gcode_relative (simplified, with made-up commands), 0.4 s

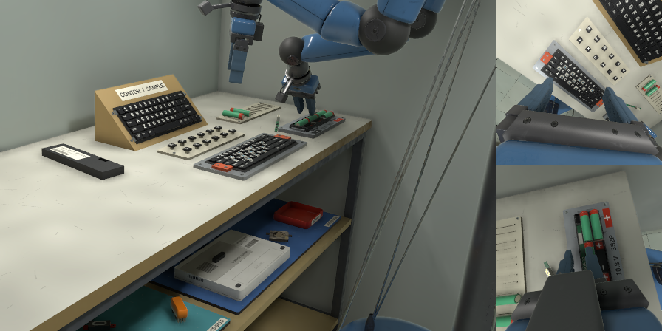R 438 -279 46, -7 -59 -81, -99 12 0, 26. L 499 133 206, 12 -4 -99, 43 -90 9, 94. Base. Camera -15 1369 443, 33 -88 -32, -93 -37 7

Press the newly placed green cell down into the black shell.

T1 G91 G1 X1.9 Y0.2 Z6.0 A0.0 B0.2 C2.6 S25.9
